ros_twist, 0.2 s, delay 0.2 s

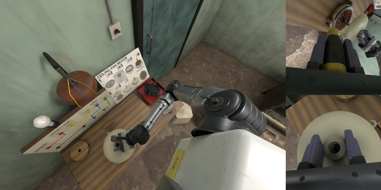R 321 21 1013, 52 63 -57, 77 -64 -1, 39. L 374 383 1064, 9 -70 -71, 24 -67 70, 29. Base. Camera 192 -52 1675, 23 -37 -90, -85 -53 0

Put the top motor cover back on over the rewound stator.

right_twist: {linear: {x: -0.001, y: 0.001, z: -0.089}, angular: {x: 0.00, y: 0.00, z: 0.00}}
right_gripper: {position: 0.000}
left_twist: {linear: {x: 0.000, y: 0.000, z: 0.000}, angular: {x: 0.00, y: 0.00, z: 0.00}}
left_gripper: {position: 0.000}
cmd_vel: {linear: {x: 0.000, y: 0.000}, angular: {z: 0.00}}
